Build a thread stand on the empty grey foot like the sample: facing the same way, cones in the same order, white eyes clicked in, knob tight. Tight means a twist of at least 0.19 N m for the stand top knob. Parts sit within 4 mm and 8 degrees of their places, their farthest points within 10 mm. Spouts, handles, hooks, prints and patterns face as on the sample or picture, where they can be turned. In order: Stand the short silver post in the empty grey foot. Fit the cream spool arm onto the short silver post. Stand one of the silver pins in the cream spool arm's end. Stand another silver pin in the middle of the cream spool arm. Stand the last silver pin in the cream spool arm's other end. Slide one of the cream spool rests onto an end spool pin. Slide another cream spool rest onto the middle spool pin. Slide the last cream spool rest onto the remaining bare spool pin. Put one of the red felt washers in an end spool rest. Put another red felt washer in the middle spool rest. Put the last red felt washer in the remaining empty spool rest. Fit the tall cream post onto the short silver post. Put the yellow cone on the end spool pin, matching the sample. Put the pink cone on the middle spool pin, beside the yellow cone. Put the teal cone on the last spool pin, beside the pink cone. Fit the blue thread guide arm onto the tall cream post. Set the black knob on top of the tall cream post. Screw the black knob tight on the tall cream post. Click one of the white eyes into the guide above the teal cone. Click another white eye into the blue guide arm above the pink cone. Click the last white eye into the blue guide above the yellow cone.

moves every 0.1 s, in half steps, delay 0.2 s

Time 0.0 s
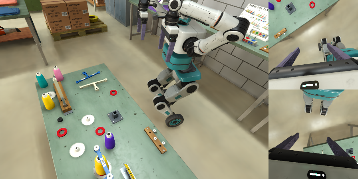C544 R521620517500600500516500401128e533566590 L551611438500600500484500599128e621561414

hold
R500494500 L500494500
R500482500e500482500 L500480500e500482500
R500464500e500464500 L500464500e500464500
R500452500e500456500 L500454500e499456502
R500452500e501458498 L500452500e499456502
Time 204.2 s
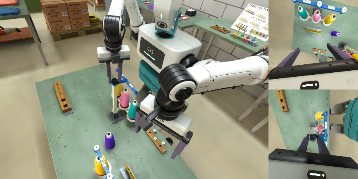C544 R485619384499600499591501541036e490535457 L525617306500600500421500562128e597550328

R500500500501394503500
R500500500499394502500
R500500500500392500500
R500500500502392501500
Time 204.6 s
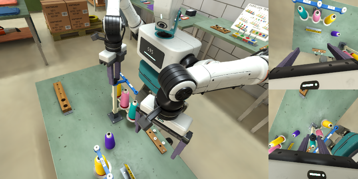C544 R484619383499600499534501594036e480540458 L525617306500600500421500562128e597550328

R500500500502394501500
R500500500502394501500e471524497
R500500500502394501500
R500500500502394501500
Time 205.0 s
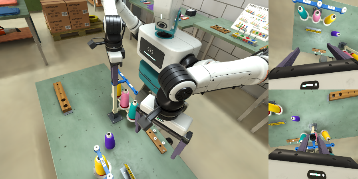C544 R484619384499600499455500589036e472546458 L525617306500600500421500562128e597550328

R500502500500392500500
R500502500500392500500
R500500500502394501500e480524496
R500500500502394501500
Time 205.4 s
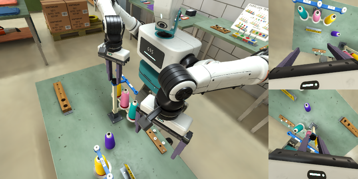C544 R484619384499600499404499528036e465553457 L525617306500600500421500562128e597550328

R502500501502392501500
R500500500502392501500
R500500500500394500500e487522495
R500500500500394500500
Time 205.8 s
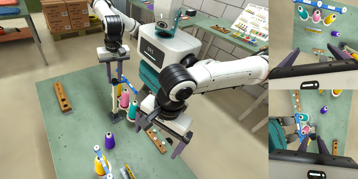C544 R484619384499600499414499450036e461559455 L525617306500600500421500562128e597550328

R500500500502392501500
R500500500502392501500
R500502500502394501500
R500502500501394503500
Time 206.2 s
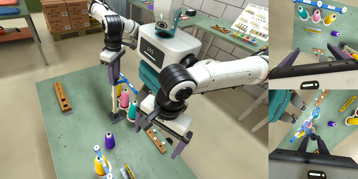C544 R484619383499600499477499403036e458564453 L525617306500600500421500562128e597550328

R502500501501392503500e494516493
R502500501502392501500
R500500500502394501500e499504497
R498500499502394501500e502498501
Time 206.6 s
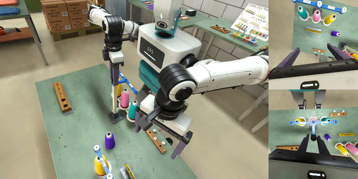C544 R484619384498600499555500416036e457569452 L525617306500600500421500562128e597550328

R500500500502392501500
R502500501502392501500
R500500500500418500500
R500500500500460500500
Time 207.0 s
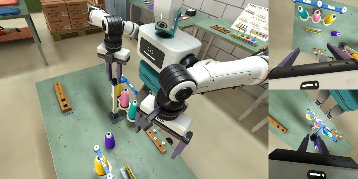C544 R484619384499600499598501482036e456571451 L525617306500600500421500562128e597550328

hold
hold
R500500500500502500464
hold
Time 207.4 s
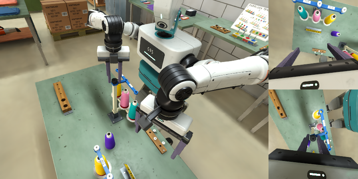C544 R484619384499600499599501510036e456572450 L525617306500600500421500562128e597550328

hold
hold
hold
hold
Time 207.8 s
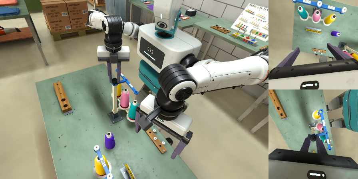C544 R484619384499600499600501510025e456572450 L525617306500600500421500562128e597550328

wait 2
R500500500500544500500e504484506
R500500500500590500500
R500500500498606499500
R498500499498606499500
R498500499500608500500
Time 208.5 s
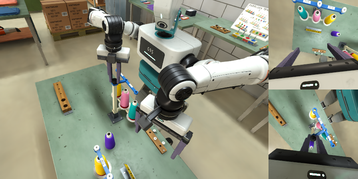C544 R485619384499600499594501467025e457568452 L525617306500600500421500562128e597550328

R500500500500608500500e511472509
R499500502500606500500
R499500502500606500500
R499500502500608500500
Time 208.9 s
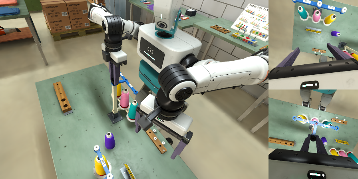C544 R485619383499600499541499409025e459563454 L525617306500600500421500562128e597550328

R499500502500608500500e517472507
R499500502501606498500
R499500502501606498500
R499500502503608499500e523470503
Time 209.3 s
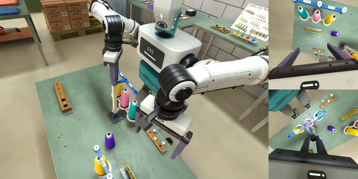C544 R484619383499600498462498407025e461558456 L525617306500600500421500562128e597550328

R501500503503608499500
R501500503501606498500
R501500503501606498500
R501500503501608498500e530470502
